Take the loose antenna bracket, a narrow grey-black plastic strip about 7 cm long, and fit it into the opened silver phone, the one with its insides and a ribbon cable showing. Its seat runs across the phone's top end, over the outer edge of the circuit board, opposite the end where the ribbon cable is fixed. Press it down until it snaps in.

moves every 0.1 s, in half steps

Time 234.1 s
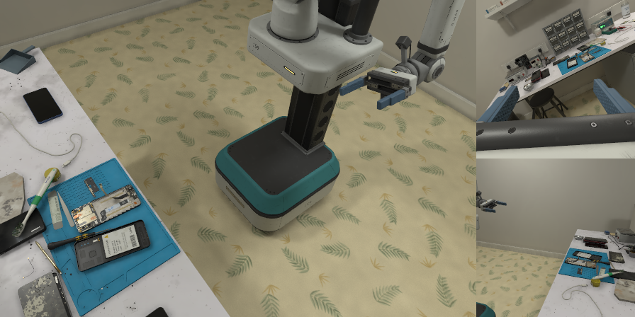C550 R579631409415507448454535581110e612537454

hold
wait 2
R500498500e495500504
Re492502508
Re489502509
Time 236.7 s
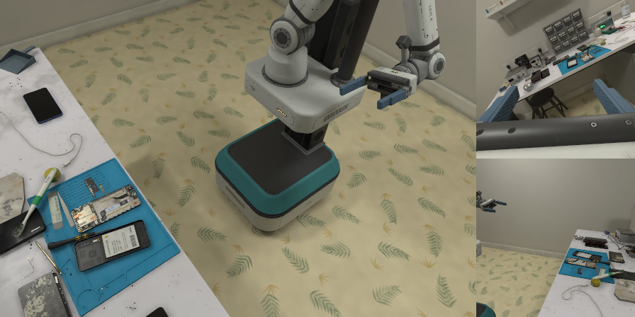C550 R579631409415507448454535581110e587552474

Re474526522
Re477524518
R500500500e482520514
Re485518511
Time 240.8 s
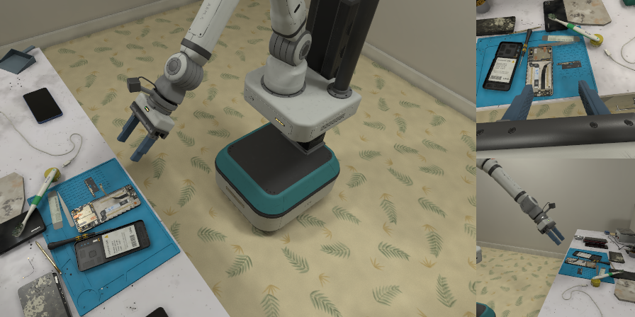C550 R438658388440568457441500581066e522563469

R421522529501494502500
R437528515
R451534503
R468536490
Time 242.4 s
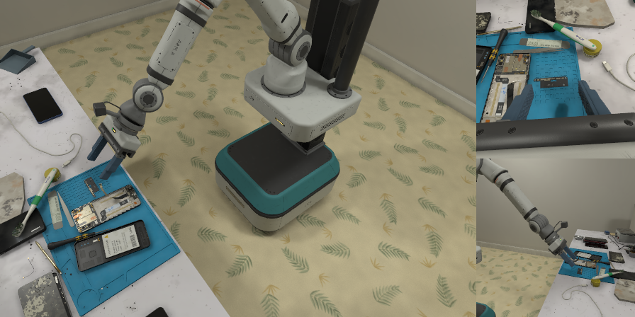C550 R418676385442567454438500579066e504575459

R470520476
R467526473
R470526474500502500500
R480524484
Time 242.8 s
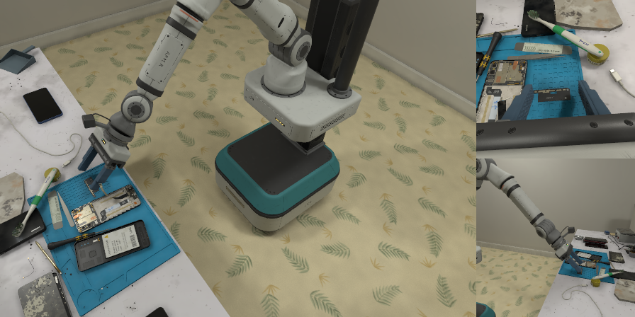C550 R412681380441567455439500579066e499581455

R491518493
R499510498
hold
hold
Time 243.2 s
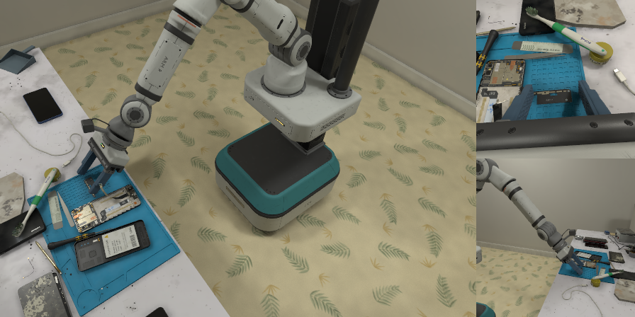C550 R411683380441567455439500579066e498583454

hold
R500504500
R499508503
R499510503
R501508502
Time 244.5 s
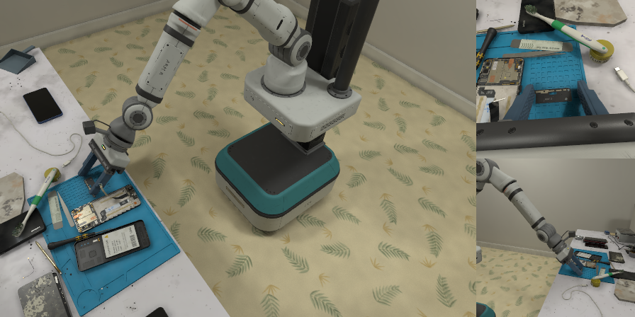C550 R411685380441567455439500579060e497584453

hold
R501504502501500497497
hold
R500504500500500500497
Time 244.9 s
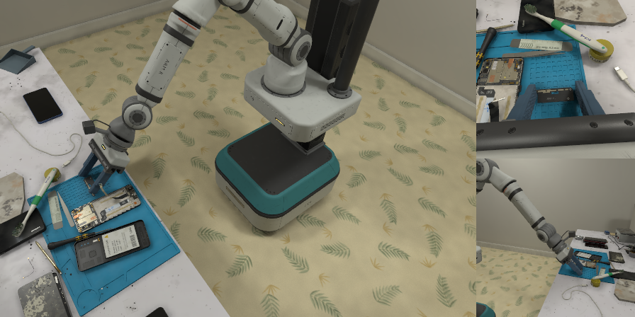C550 R411685380441567455439500579054e497584453

R500504500500500500500
R499502498500500500497
hold
hold
R500502500
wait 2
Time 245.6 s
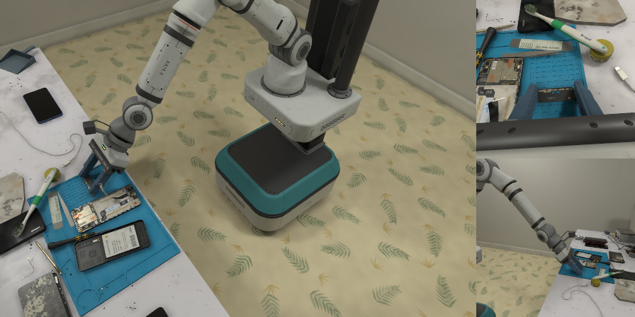C550 R411685380441567455439500579054e497584453

R499492503
R497480503
R489472500
R483476496
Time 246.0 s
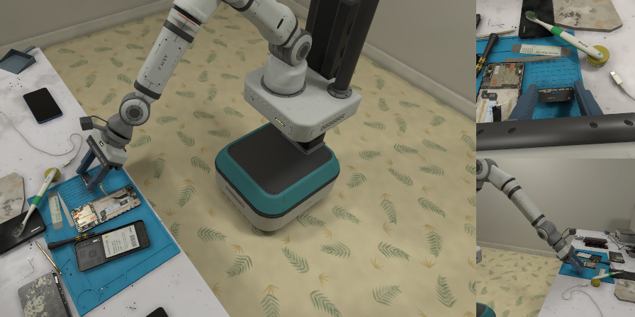C550 R410682380441567455439500579054e498583454

R480486493
R481492491
R485496491
R485496491
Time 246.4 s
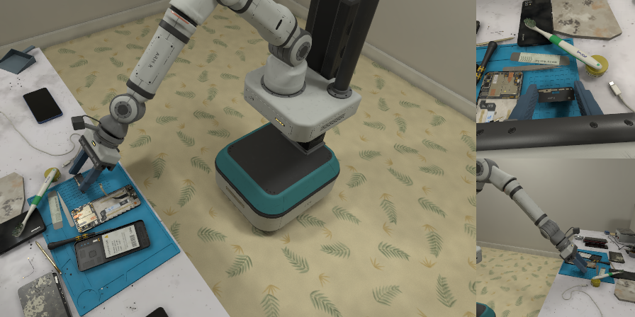C550 R406680379441567454439500579054e496584454

R488494492
R489496494
R489498494
R489498494
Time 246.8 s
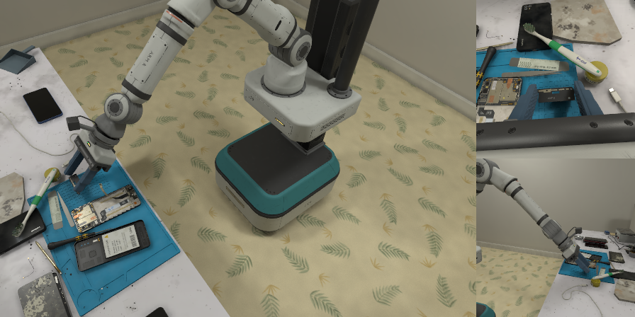C550 R404680377441566454439500579054e495585453

R490498491
R491496489
R490496480
R495496472501502497500e498518486
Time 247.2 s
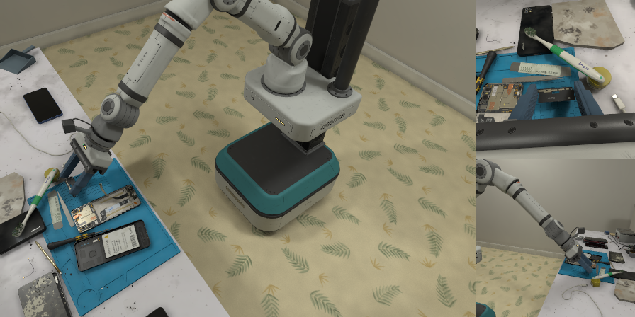C550 R402679374441566454439500579054e494586452

R508496458501504497500e509522479
R528506452503506497500
R542498444502506499500
R547504446500506500500
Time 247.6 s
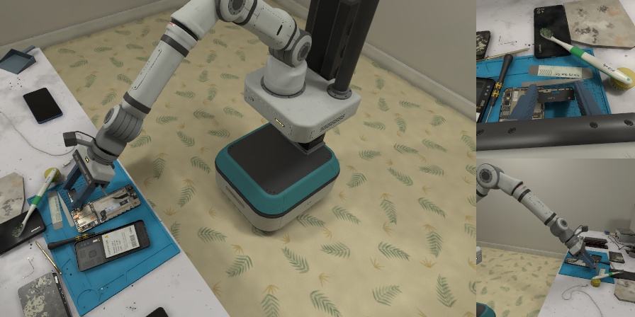C550 R407680365439567457442500582054e497590447

R537506459500506500500
R525502472
R514500486
hold
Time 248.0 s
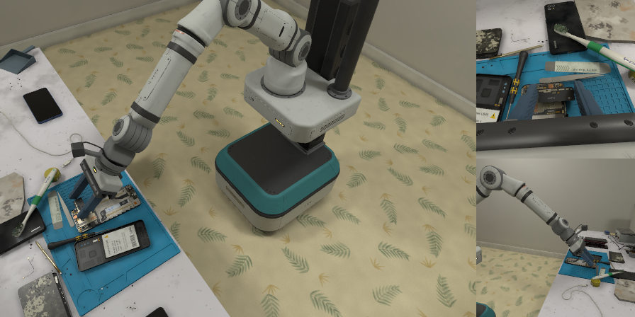C550 R412680360438567459444500583054e500591443

R500500500
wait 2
R499502492
R499506481
R498510475500502500500
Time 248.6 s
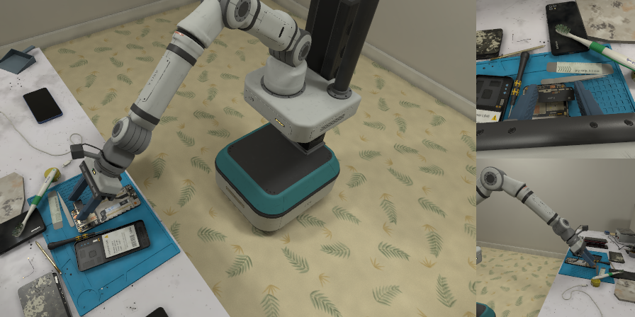C550 R412681358438567459444500583054e500592442

R496510476
R498512484
R500510494500500500506
R500506500
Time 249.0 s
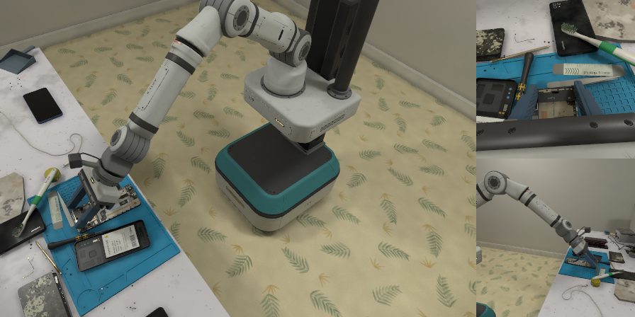C550 R411683355438567459445500583057e499596439

hold
hold
hold
hold
R500498500
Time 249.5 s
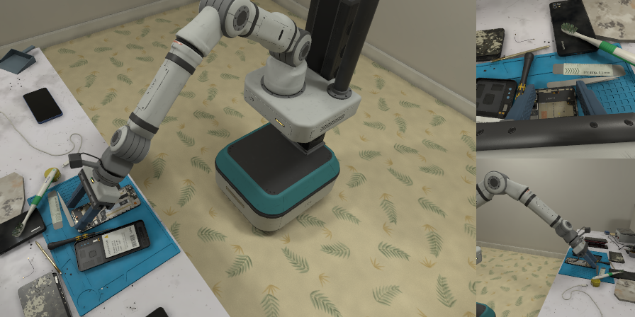C550 R411683355438567459445500583060e499596439

R502494499
R504490498
R506490500
hold
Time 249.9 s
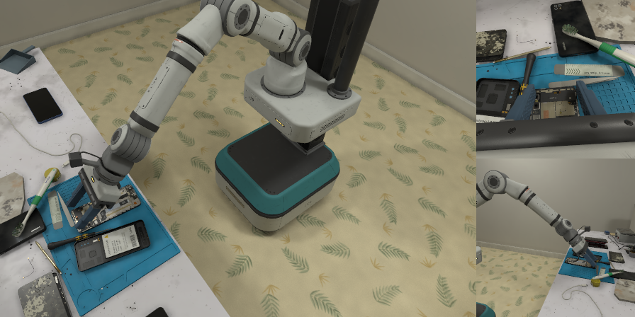C550 R412682354438567459445500583060e499595440

hold
hold
R500498500500500500470
hold
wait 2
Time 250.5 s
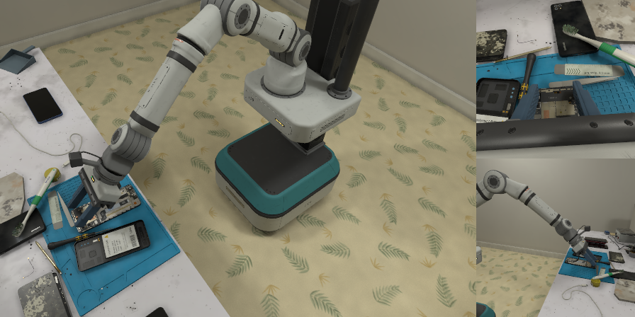C550 R412682354438567459445500583045e500595440

hold
hold
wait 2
R500502500
R500508500
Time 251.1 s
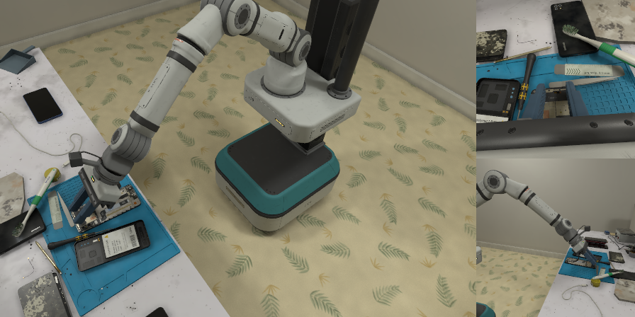C550 R412682354438567459445500583030e499595440

R500512500
R500514500
R501514502
R501518502
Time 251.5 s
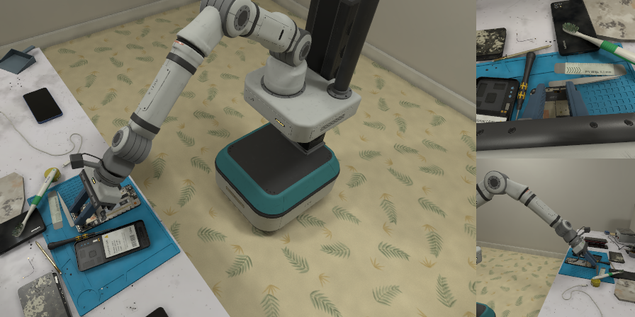C550 R412683354438567459445500583030e499596439

R499522503
R499526503
R501528502
hold
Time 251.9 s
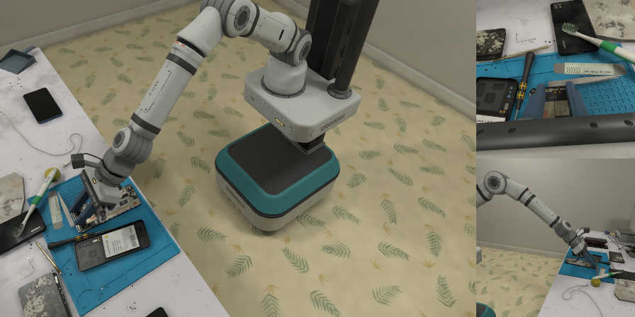C550 R412683354437566458445500583030e499596439

hold
hold
R501518502
R501508502
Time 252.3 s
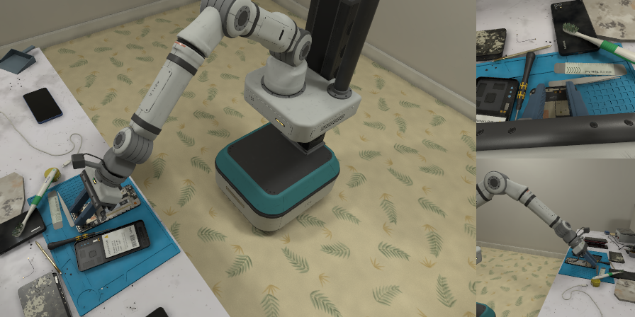C550 R412683354437566458445500583030e499596439

R503492503
R507474506501500497540
R517450510500500500540
R527436519500500500540
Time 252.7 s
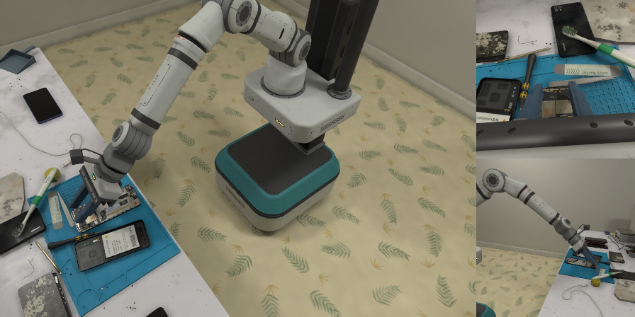C550 R413679355438567459445500583042e501592441

R539432525500500500540
R543430530500500500539
R545434531
R545438529
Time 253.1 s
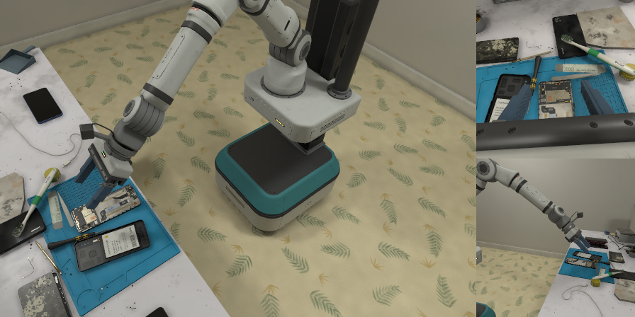C550 R421665361438567459445500583078e508581448

R535454522
R523470514
R509488507
hold
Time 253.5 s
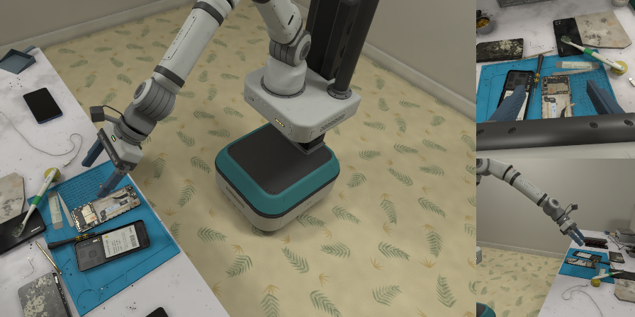C550 R426658364438567459445500583090e513575453

hold
hold
hold
hold
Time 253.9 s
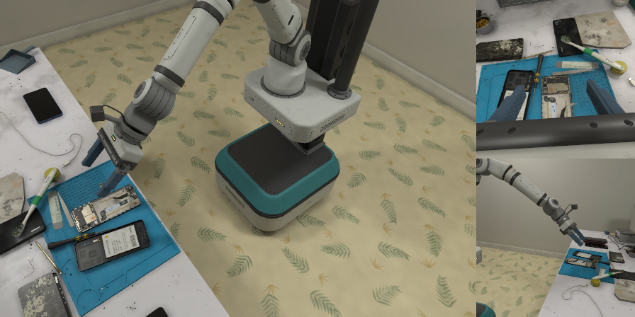C550 R426658364438567459445500583090e513575453

hold
hold
hold
hold
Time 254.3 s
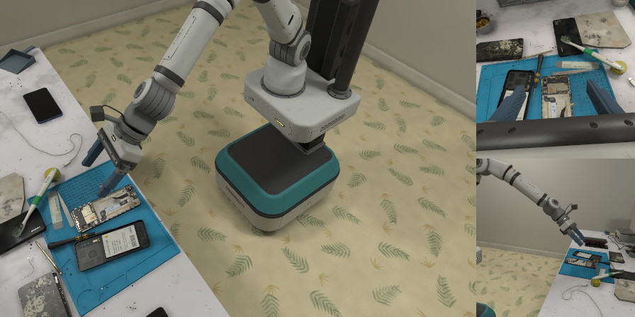C550 R426658364438567459445500583090e513575453

done
